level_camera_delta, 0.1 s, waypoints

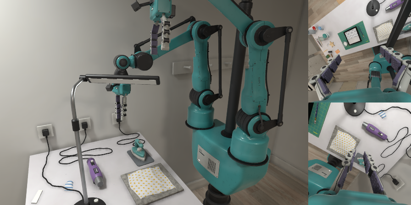R -164 433 998, -5 99 -13, -70 6 71, 26. L 16 100 748, -3 97 -25, -26 23 94, 116. Camera 1523, 0 34 94, 100 0 0

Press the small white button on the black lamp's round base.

R476580450491476506474 L460509556483513501500
